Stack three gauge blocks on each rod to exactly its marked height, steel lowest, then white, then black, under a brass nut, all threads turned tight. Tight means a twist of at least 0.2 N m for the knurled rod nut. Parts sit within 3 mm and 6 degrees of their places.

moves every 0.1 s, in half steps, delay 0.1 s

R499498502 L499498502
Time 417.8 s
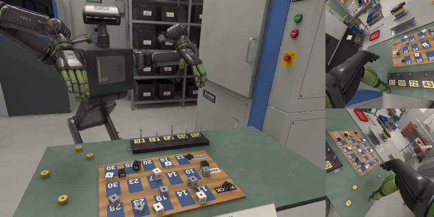C520 R428548422499600501565501424096t515488623i521606624m504606625r487607622l472604602e338485456 L529546460500600500435500576096t515512623i521394624m504394625r487393622l472396602e542526544

R499492502 L499492502
R499478502e500482500 L501478503e500482500
R500462504e500464500 L500462504e501464503
R501456503e500456500 L498456504e501458503
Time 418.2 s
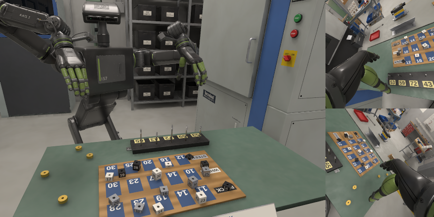C520 R428545422499600501565501424096t515488623i521606624m504606625r487607622l472604602e338484456 L529543460500600500435500576096t515512623i521394624m504394625r487393622l472396602e542525544

R499464502e501460498 L499464502e502464501
R499476502e501474498 L499478502e500476500
hold
hold
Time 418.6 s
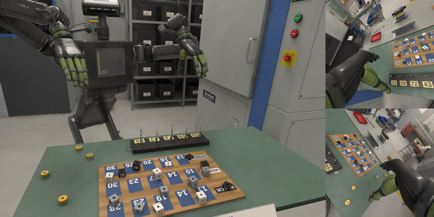C520 R428539422499600501565501424096t515488623i521606624m504606625r487607622l472604602e338476456 L529537460500600500435500576096t515512623i521394624m504394625r487393622l472396602e542517544

hold
hold
L501496503
B503501501
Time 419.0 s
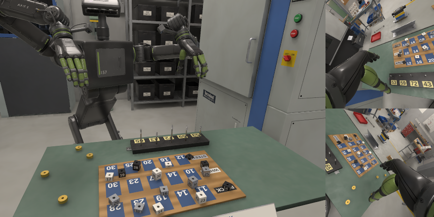C520 R428539422499600501565501424096t515488623i521606624m504606625r487607622l472604602e338476456 L529537460500600500435500576096t515512623i521394624m504394625r487393622l472396602e542517544

B512503504
B525505509
R508502497 B537508513
B546510516
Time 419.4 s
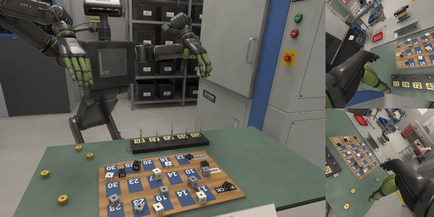C520 R438539417500600500567500425096t515488623i521606624m504606625r487607622l472604602e348476448 L538536458501600500434500575096t515512623i521394624m504394625r487393622l472396602e549517541

B551512517
B551512517
B546511516
B539508514
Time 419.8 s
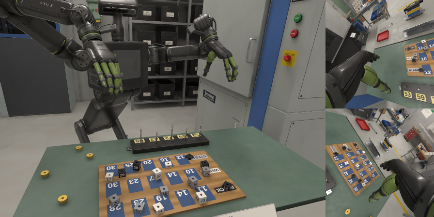C520 R461539405499600501570501429096t515488623i521606624m504606625r487607622l472604602e366476435 L559537450500600501430499572096t515512623i521394624m504394625r487393622l472396602e563517536

B529506510
B516504506
hold
hold
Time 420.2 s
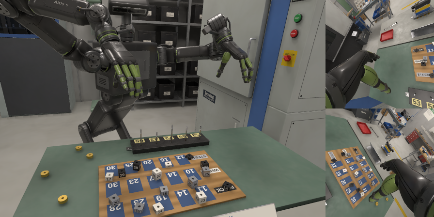C520 R474539400499600501572501430096t515488623i521606624m504606625r487607622l472604602e379476426 L571537448500600501428499570096t515512623i521394624m504394625r487393622l472396602e574517533

hold
hold
hold
hold
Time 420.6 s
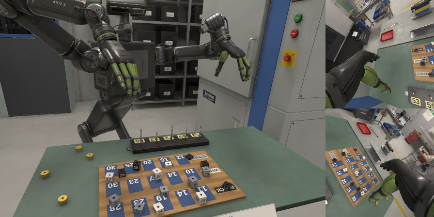C520 R472539401499600501572501430096t515488623i521606624m504606625r487607622l472604602e379476426 L569536449500600500428500570096t515512623i521394624m504394625r487393622l472396602e574517533

hold
hold
hold
hold
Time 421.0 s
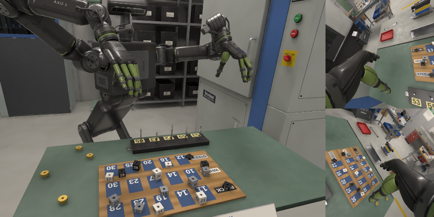C520 R473539400499600501572501430096t515488623i521606624m504606625r487607622l472604602e380476425 L569537448500600500428500570096t515512623i521394624m504394625r487393622l472396602e574517533

hold
Ri501500500r500494501l500499500
Ri502500500m501500500r500467498l502482507
Rm502500500r502438474l505451500
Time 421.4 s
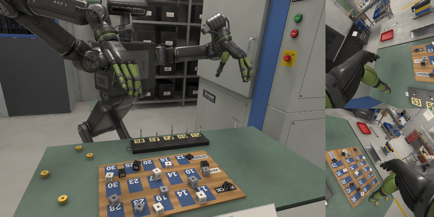C520 R473539400499600501572501430096t515488623i522605624m504606625r487597623l472600604e380476425 L570537448500600500428500570096t515512623i521394624m504394625r487393622l472396602e574517533

Ri502500500m502500500r502444453l507437475
Rr503467451l505454453
Rr502492471l503482460
Rl500499479
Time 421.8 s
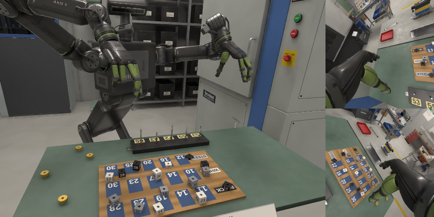C520 R473539400499600501572501430096t515488623i524605624m506606625r490540575l478537572e380476425 L569536448500600500428500570096t515512623i521394624m504394625r487393622l472396602e574517533

Rl501500496
Rr500501496l501501496 L503498508
L511498519
Rr500500498l500500499 L524498536
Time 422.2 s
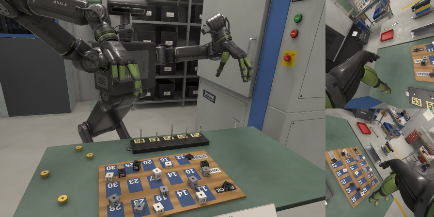C520 R473539400499600501572501430096t515488623i524605624m506606625r490540568l479538561e380476425 L570536449500600500428500570096t515512623i521394624m504394625r487393622l472396602e574517533

Rr500500499l500500499 L541498558
L551498574
Rl500501500 L556498581
L558500582
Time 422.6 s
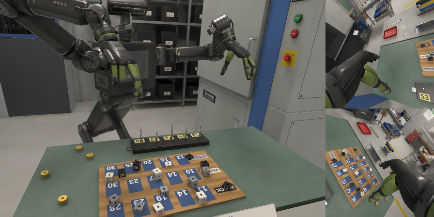C520 R473539400499600501572501430096t515488623i524605624m506606625r490540566l479539559e380476425 L579536462500600500428500570096t515512623i521394624m504394625r487393622l472396602e576519545

L558498582
L557498579e491508578
L554498576e487506576
L545498567e487502558
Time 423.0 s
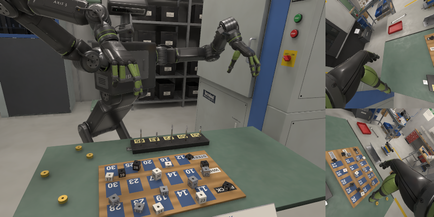C520 R473539401499600501572501430096t515488623i524605624m506606625r490540566l479539560e380476425 L594537481500600500428500570096t515512623i521394624m504394625r487393622l472396602e574522567

L533498547500500500500
L518498527
L506498510
L499498502500500500500
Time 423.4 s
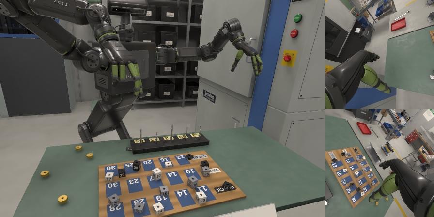C520 R473539401499600501572501430096t515488623i524605624m506606625r490540566l479539560e380476425 L599537488500600500429500570096t515512623i521394624m504394625r487393622l472396602e573523572

hold
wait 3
L497496501
hold
hold
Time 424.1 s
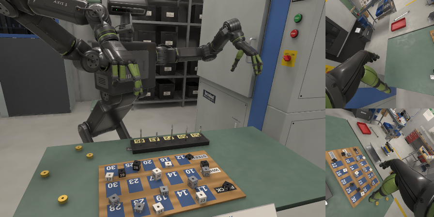C520 R473539401499600501572501430096t515488623i524605624m506606625r490540566l479539560e380476425 L598537488500600500429500570096t515512623i521394624m504394625r487393622l472396602e572523573

hold
R498498499
R495498496
R489496486499502497500
R482494473497504496500e478528491
R474494463495506496500e469542485
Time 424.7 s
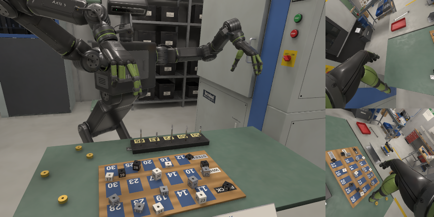C520 R472539399500600500571500430096t515488623i524605624m506606625r490540566l479539560e379477425 L599537488500600500429500570096t515512623i521394624m504394625r487393622l472396602e572523573

R469496454494506495500e465554481
R466500446494508495500e464566478
R462508441496508494500e464578478
R460516440498508495500e469586476
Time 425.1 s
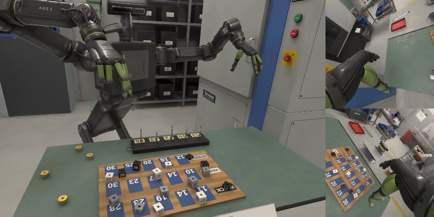C520 R466538389504600496568495427096t515488623i524605624m506606625r490540566l479539560e371489421 L598536488500600500429500570096t515512623i521394624m504394625r487393622l472396602e572523573

R463526444497508496500e477594473
R470538447498508499500e488602470
R479544452500506500500e499602470
R490550457502504501500e510604470
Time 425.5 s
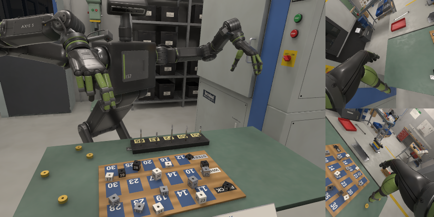C520 R459544376507600495563492423096t515488623i524605624m506606625r490540566l479539560e366510415 L598536488500600500429500570096t515512623i521394624m504394625r487393622l472396602e572523572

R501554467503502504500e522600469
R510556476503500504500e530594475
R520552483503498504500e538586476
R527548491504496506500e545578477 L499498502
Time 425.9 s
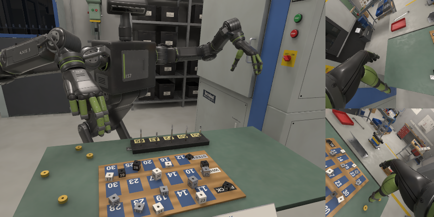C520 R459558368505600498562495422096t515488623i524605624m506606625r490540566l479539560e372536408 L598536488500600500429500570096t515512623i521394624m504394625r487393622l472396602e572523573

R531538495502494505500e547566481
R531532500500494504500e543552485
R528526502500496504500e537540489
R521516503501496503500e529526492
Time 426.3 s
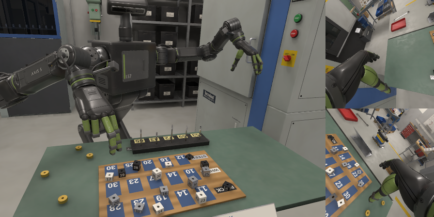C520 R465566367502600499565498424096t515488623i524605624m506606625r490540566l479539560e380546405 L598536488500600500429500570096t515512623i521394624m504394625r487393622l472396602e573523572

R513508504e520518496
hold
R501498503500500500500
hold
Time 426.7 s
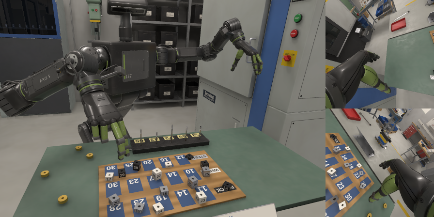C520 R468569367500600500567500426096t515488623i524605624m506606625r490540566l479539560e384551404 L598536488500600500429500570096t515512623i521394624m504394625r487393622l472396602e573522572

hold
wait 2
R497496501
R496496503
hold
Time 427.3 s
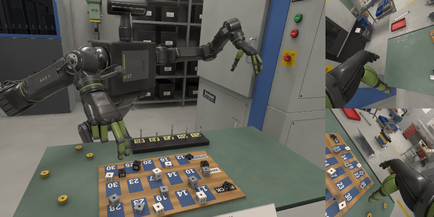C520 R468569367500600500567500426096t515488623i524605624m506606625r490540566l479539560e385551404 L598536488500600500429500570096t515512623i521394624m504394625r487393622l472396602e573523572

hold
hold
R500510500t500511501i500485501m500488500
R500528500
R499554502t500513501i500487500m500488500
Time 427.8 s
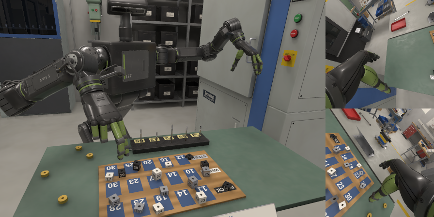C520 R468569367500600500567500426096t515490624i524602625m506604625r490540566l479539560e384551404 L598536488500600500429500570096t515512623i521394624m504394625r487393622l472396602e573522572

R499576502t500512500i500490500m500488500
R499588502t500513500i500488500m500488500
R498592499t500512500i500488500m500488500
R498590499t500511500i500489500m500488500
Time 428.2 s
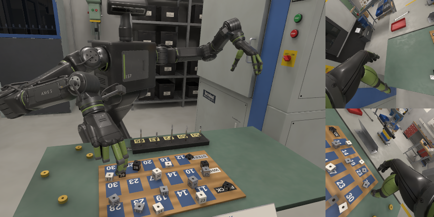C520 R468585368500600500567500426064t515507624i524584626m506587625r490540566l479539560e381555407 L598536488500600500429500570096t515512623i521394624m504394625r487393622l472396602e573523572

R499584502t500511500i500495500m500488500
R501562503t500509500i500495500m500495500
R499538502t500502500i500497500m500495500
R499516502t500503500i500497500
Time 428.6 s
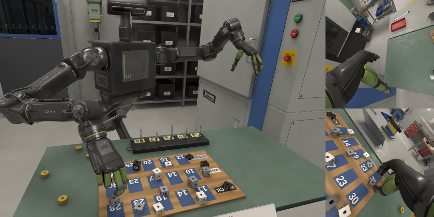C520 R468604367500600500567500426038t515521624i524573626m506574625r490540566l479539560e380561411 L598536488500600500429500570096t515512623i521394624m504394625r487393622l472396602e573523572

Rt500503499i500497499m500496499r500500499l500500499
Rt500502500i500499500m500499500
hold
R497500501
R497508501r500500501l500500501
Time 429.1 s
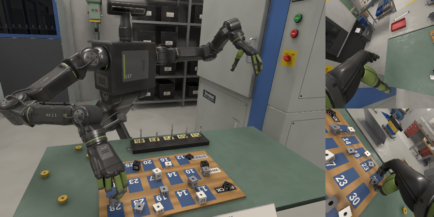C520 R468605368500600500567500426033t515522624i524571625m506571625r490540566l479539559e380562411 L598536488500600500429500570096t515512623i521394624m504394625r487393622l472396602e573523572

R495518502
R496526503
R498528504500498500500t500505500i500495500m500495500
R499526502
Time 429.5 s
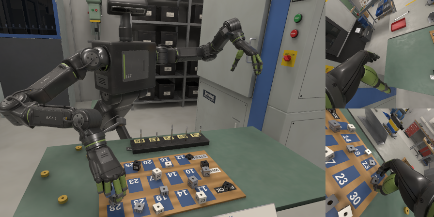C520 R468609368500600500567500426034t515522625i524571625m506571625r490540566l479539560e380563412 L598536488500600500429500570096t515512623i521394624m504394625r487393622l472396602e573523572

R497520501t500505500i500494500m500495500
R497510501t500505500i500494500m500495500
Rt500505500m500495500
Rt500501500i500499500m500498500
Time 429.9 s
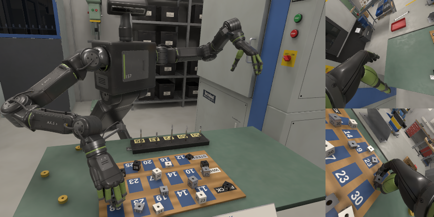C520 R467614368500600500568500426022t515527625i524565626m506565626r490540566l479539560e380565413 L598536488500600500429500570096t515512623i521394624m504394625r487393622l472396602e573523572

Rt500507498i499496498m500497498r500500499l500500499
Rt501514496i499493498m500494497r500500497l501500497
Rt501517494i499491497m500493496
R499496502t502518494m500492496r500500497
R501486503t502518494i498490497m500491497r500500497l501500497
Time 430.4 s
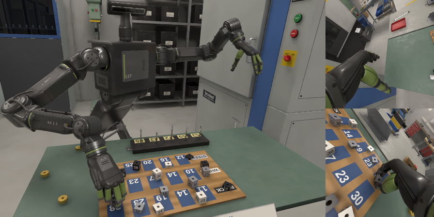C520 R467614368500600500568500426019t515529624i524563625m506564625r490540564l479539558e380565413 L598536488500600500429500570096t515512623i521394624m504394625r487393622l472396602e573523572

R505472507
R521462526500494500500r500500497
R538458550500486500500r500500497l500500498
R553462568500478500500
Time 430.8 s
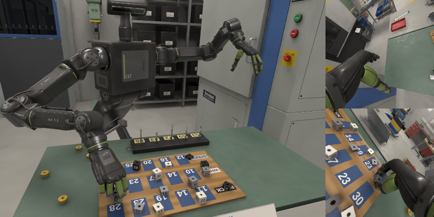C520 R470609370500600500569500428019t515530624i524563625m507564625r491540561l480539555e381564412 L598536488500600500429500570096t515512623i521394624m504394625r487393622l472396602e573523572

R561466575500474500500r500501497l500500498
R564470578500474500500
R564472578500474500500
R564474578500474500500r499501499l500501499
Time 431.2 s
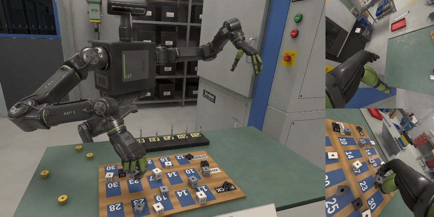C520 R483602386500600500581500441019t515530624i524563625m507564625r491540558l479540553e389568410 L598536488500600500429500570096t515512623i521394624m504394625r487393622l472396602e573522572

R564474578500474500500
R563476580500472500500
R565478581500472500500r500501499l500501499
R566480579500474500500
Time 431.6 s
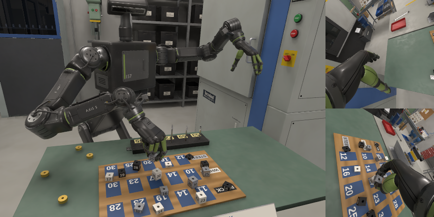C520 R497597403499600500591500458019t515530624i524563625m507564625r490541557l479540552e403574408 L598536488500600500429500570096t515512623i521394624m504394625r487393622l472396602e573522572

R564480578501474498500
R564480578501474498500m499491496r500502499
R564480578501474498500 L497498501
R564482578500474500500
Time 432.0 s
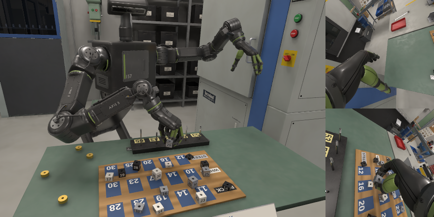C520 R512593420500600500597500477019t515530624i524563625m507564625r490542556l478541551e421577409 L599536488500600500429500570096t515512623i521394624m504394625r487393622l472396602e573522572

R563484580500474500500
R563484580501474498500
R563484580501474498500
R564486578500474500500
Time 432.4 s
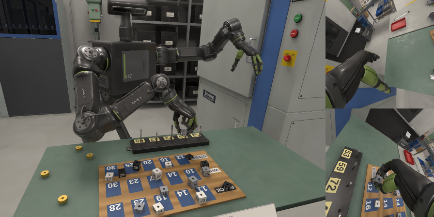C520 R526590437500600500600500497019t515529624i524563625m506563625r490543556l478541551e440577413 L599536488500600500429500570096t515512623i521394624m504394625r487393622l472396602e572523573

R564488578500474500500
R562492577501474498500
R556498572501476498500
R541504553501482498500
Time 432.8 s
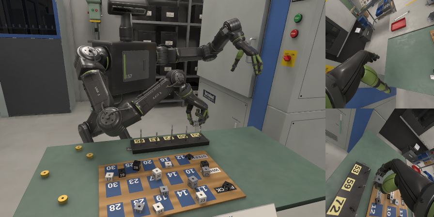C520 R541588455499600500599501517019t515529624i524563625m506563625r490543556l478541551e458575419 L599537488500600500429500570096t515512623i521394624m504394625r487393622l472396602e572522573

R524506532501488498500
R509504513
hold
hold
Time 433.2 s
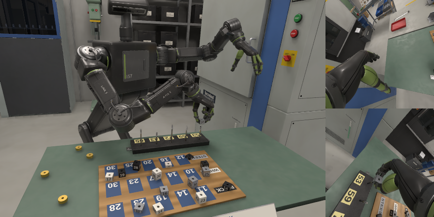C520 R548590463500600500596500527019t515529624i524563625m506563625r490543556l478541551e464574424 L599536488500600500429500570096t515512623i521394624m504394625r487393622l472396602e573522572

hold
hold
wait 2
R496498498
hold
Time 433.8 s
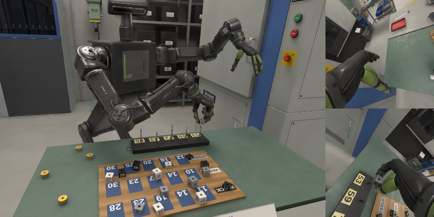C520 R547590463500600500596500526019t515529624i524563625m506563625r490543556l478541551e464574424 L599536488500600500429500570096t515512623i521394624m504394625r487393622l472396602e573522572

hold
hold
R498504499
R498512499
R497516501
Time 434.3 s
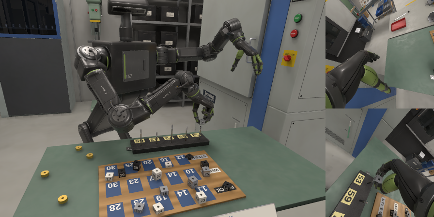C520 R547591463500600500596500526019t515529624i524563625m506563625r490543556l478541551e464574424 L599536488500600500429500570096t515512623i521394624m504394625r487393622l472396602e573522572

R497514501
R498518499
R498526499
R498542499
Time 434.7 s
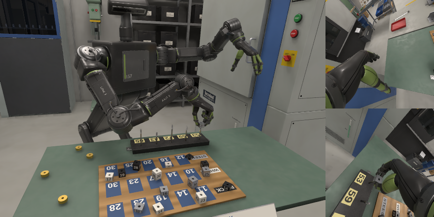C520 R547595463500600500596500526019t515529624i524563625m506563625r490543556l478541551e462576425 L599536488500600500429500570096t515512623i521394624m504394625r487393622l472396602e573522572

R498552499
R497552501
R498546499
R498532499
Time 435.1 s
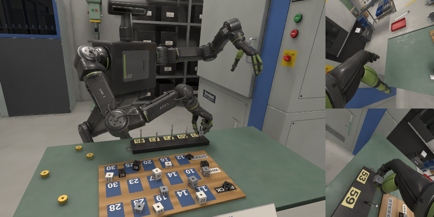C520 R547607463500600500596500526019t515529624i524563625m506563625r490543556l478541551e458581427 L599536488500600500429500570096t515512623i521394624m504394625r487393622l472396602e573522572

R497518501t501514496i499493498m500494498
R497506501t500505499i500498499m500498499
Rt500499500i500501500m500501500
Rt500497500i500503500m500503500
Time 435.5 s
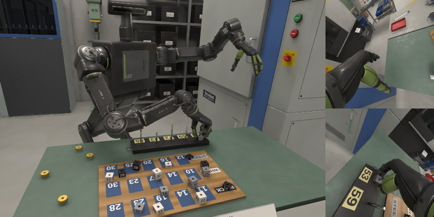C520 R547611463500600500596500526020t515529624i524564625m506564625r490543556l478541551e457582427 L599536488500600500429500570096t515512623i521394624m504394625r487393622l472396602e573522572

R498498499t500495500i500505500m500505500
Rt500494500i500508500m500507500r500498504l500500503
Rt500496500i500505500m500505500l500499503
Rr500498507l501498506
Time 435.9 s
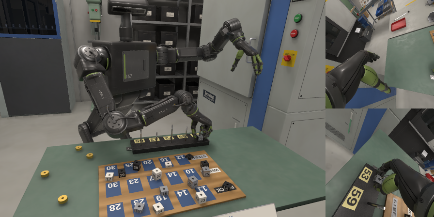C520 R548611463500600500596500526032t515523624i524570625m506570625r490542558l478541552e457582427 L599536488500600500429500570096t515512623i521394624m504394625r487393622l472396602e573522572

Rl500499504
Rr500500502l500500503
Rr500500502l500500502
Rr500500502
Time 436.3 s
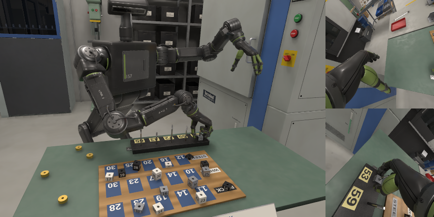C520 R548611463500600500596500526034t515522624i524571625m506571625r490541563l478540557e457582427 L599536488500600500429500570096t515512623i521394624m504394625r487393622l472396602e573522572

hold
Rr500500502l500500501
hold
R497494501r500499501
R497482501
R496464498
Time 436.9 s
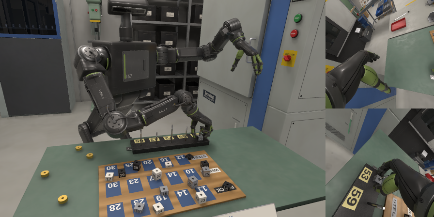C520 R547610463500600500596500526034t515522624i524571625m506571625r490540566l478540559e457582427 L599536488500600500429500570096t515512623i521394624m504394625r487393622l472396602e573522572

R494438495
R486420488500502500500
R472416471500504500500
R458428453500504500500
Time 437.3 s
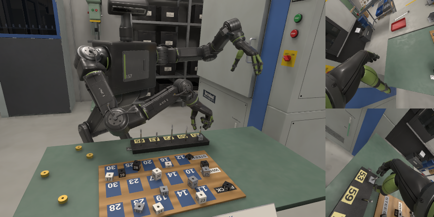C520 R546596461500600500597500525034t515522624i524571625m506571625r490540566l478540559e460578424 L599536488500600500429500570096t515512623i521394624m504394625r487393622l472396602e573522572

R447452436500504500500
R439478425499504502500
R436500422499504502500
R435514424500506500500
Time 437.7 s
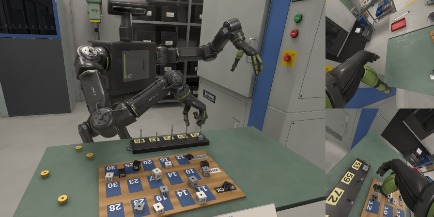C520 R533588444500600500598500522034t515522624i524571625m506571625r490540566l478540559e448575413 L599536488500600500429500570096t515512623i521394624m504394625r487393622l472396602e573522572

R437524425500506500500
R440532426500504500500
R441540429500504500500
R442546432500504500500
